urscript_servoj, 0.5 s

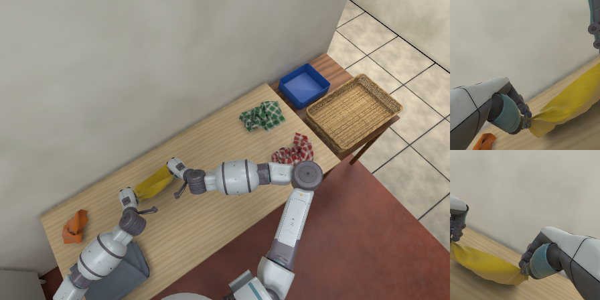R joints 136 62 -106 123 44 -55 80, 757 -201 211, 27 15 -95, 96 1 28, 0, tips 19 55 153, 30 65 155, 3 60 154. L joints 106 37 -77 117 29 -85 76, 776 32 165, 28 0 -96, -96 0 -28, 0, tips 20 -47 154, 31 -63 155, 3 -60 154. Torso joints 377. Base. Camera 175 -168 1500, 38 -22 -90, -56 -83 -4
servoj([2.3759, 1.0795, -1.8550, 2.1428, 0.7739, -0.9615, 1.3965]) # right
rq_move(255) # right
set_thumb([0.019, 0.055, 0.153]) # right
set_index([0.030, 0.065, 0.155]) # right
set_middle([0.003, 0.060, 0.154]) # right
servoj([1.8582, 0.6494, -1.3416, 2.0389, 0.5117, -1.4883, 1.3181]) # left
rq_move(255) # left
set_thumb([0.020, -0.047, 0.154]) # left
set_index([0.031, -0.063, 0.155]) # left
set_middle([0.003, -0.060, 0.154]) # left
set_torso([0.377])
set_base([0.000, 0.000, 0.0000])

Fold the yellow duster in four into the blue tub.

servoj([2.3301, 1.1597, -1.8904, 2.3073, 0.6104, -1.0101, 1.5127]) # right
set_thumb([0.026, 0.092, 0.135]) # right
set_index([0.029, 0.040, 0.142]) # right
set_middle([0.007, 0.048, 0.147]) # right
servoj([1.7953, 0.6847, -1.3917, 2.1861, 0.4028, -1.5515, 1.4138]) # left
set_thumb([0.026, -0.086, 0.136]) # left
set_index([0.028, -0.038, 0.143]) # left
set_middle([0.007, -0.049, 0.148]) # left
set_base([0.000, 0.000, 0.0002])
